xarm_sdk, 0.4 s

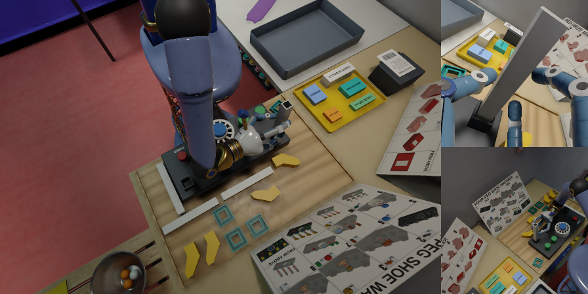R 465 105 161, -5 99 -14, 100 5 -1, 46, tips 0 -31 146, 26 16 147, -26 16 147. Base. Camera 670 -166 726, -37 14 -92, 48 87 -6
arm.set_servo_cartesian([464.9, 104.7, 161.4, -177.9, -81.7, 91.0])
arm.set_gripper_position(273)
arm.move_thumb(0.0, -31.3, 146.2)
arm.move_index(26.4, 15.6, 146.7)
arm.move_middle(-26.2, 15.7, 146.7)
base.move(0.0, 0.0, 0.0)

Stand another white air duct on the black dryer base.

arm.set_servo_cartesian([478.0, 72.4, 201.6, -176.7, -66.6, 90.3])
arm.set_gripper_position(274)
arm.move_thumb(0.0, -31.2, 146.1)
arm.move_index(26.9, 15.8, 146.8)
arm.move_middle(-26.6, 15.8, 146.9)
